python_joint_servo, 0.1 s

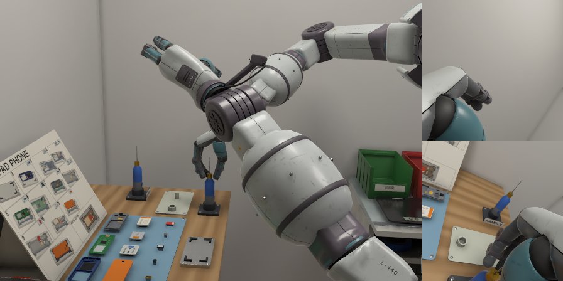R joints 102 60 -111 120 36 -71 97, 632 -278 128, -1 -1 -100, 94 -34 0, 20, tips 22 38 153, 34 78 154, 9 78 154. L joints 35 40 -12 125 77 -22 51, 633 106 516, 16 -99 0, -89 -14 -43, 119, tips 21 14 152, 30 -130 154, 6 -130 154. Torso joints 530. Base. Camera 423 1155 630, 14 -95 -27, -99 -15 2
right.servo_j([1.774, 1.041, -1.946, 2.099, 0.634, -1.241, 1.691])
right.gripper.move(0.020)
right.move_thumb(0.022, 0.038, 0.153)
right.move_index(0.034, 0.078, 0.154)
right.move_middle(0.009, 0.078, 0.154)
left.servo_j([0.613, 0.696, -0.202, 2.186, 1.349, -0.392, 0.884])
left.gripper.move(0.119)
left.move_thumb(0.021, 0.014, 0.152)
left.move_index(0.030, -0.130, 0.154)
left.move_middle(0.006, -0.130, 0.154)
torso.move(0.530)
base.move(0.000, 0.000, 0.000)

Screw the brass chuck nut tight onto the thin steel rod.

right.servo_j([1.809, 1.130, -1.987, 2.081, 0.661, -0.901, 1.296])
right.move_middle(0.009, 0.079, 0.154)
left.servo_j([0.613, 0.696, -0.203, 2.184, 1.351, -0.392, 0.882])
